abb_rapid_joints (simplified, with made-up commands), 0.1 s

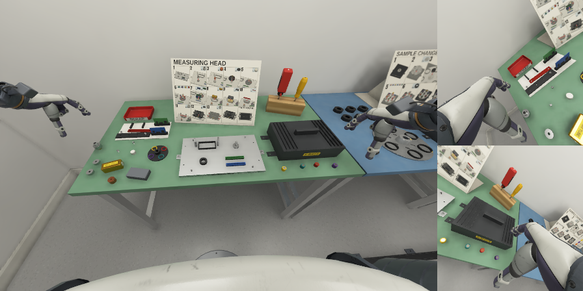R joints 96 105 -78 129 78 -75 37, 395 -455 190, 0 0 -100, 98 -21 0, 96, tips 15 -12 123, 23 106 124, 6 106 125, -10 40 66, -21 39 60. L joints 81 76 -70 86 89 -65 1, 581 484 165, 0 -5 -100, -99 14 0, 96, tips 15 12 123, 23 -106 124, 6 -106 125, -10 -40 66, -21 -39 60. Torso joints 623. Base. Head -5 49. Camera 128 -6 511, 65 -5 -76, -8 -100 0
T_ROB_R: MoveAbsJ [96.2,105.1,-78.3,128.6,78.0,-74.7,36.6], v10, fine, tool0;
T_ROB_R: g_MoveTo 96.0;
T_ROB_R: Set_thumb [15.1,-12.3,123.0];
T_ROB_R: Set_index [23.3,105.5,124.3];
T_ROB_R: Set_middle [6.1,106.3,125.3];
T_ROB_R: Set_ring [-9.7,39.9,66.3];
T_ROB_R: Set_little [-21.5,39.1,59.9];
T_ROB_L: MoveAbsJ [81.2,76.5,-69.6,86.0,88.9,-64.5,1.5], v10, fine, tool0;
T_ROB_L: g_MoveTo 96.0;
T_ROB_L: Set_thumb [15.1,12.3,123.0];
T_ROB_L: Set_index [23.2,-105.5,124.3];
T_ROB_L: Set_middle [5.9,-106.2,125.3];
T_ROB_L: Set_ring [-9.8,-39.9,66.1];
T_ROB_L: Set_little [-21.5,-39.1,59.9];
Set_torso [622.9];
Set_base [0.0,0.0,0.0];
Set_head [-4.6,49.0];

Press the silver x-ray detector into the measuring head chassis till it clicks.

T_ROB_R: MoveAbsJ [96.3,105.0,-78.0,128.5,78.3,-75.0,36.6], v20, fine, tool0;
T_ROB_R: Set_thumb [14.9,-12.0,123.1];
T_ROB_R: Set_index [23.1,105.6,124.3];
T_ROB_R: Set_middle [5.9,106.3,125.3];
T_ROB_R: Set_ring [-9.8,39.9,66.1];
T_ROB_R: Set_little [-21.3,39.1,59.9];
T_ROB_L: MoveAbsJ [85.9,76.0,-75.9,84.3,89.1,-62.9,0.3], v300, fine, tool0;
T_ROB_L: Set_thumb [15.0,12.0,123.1];
T_ROB_L: Set_index [23.1,-105.7,124.2];
T_ROB_L: Set_middle [6.0,-106.2,125.3];
T_ROB_L: Set_ring [-9.8,-40.0,65.9];
T_ROB_L: Set_little [-21.3,-39.1,59.9];
Set_torso [621.3];
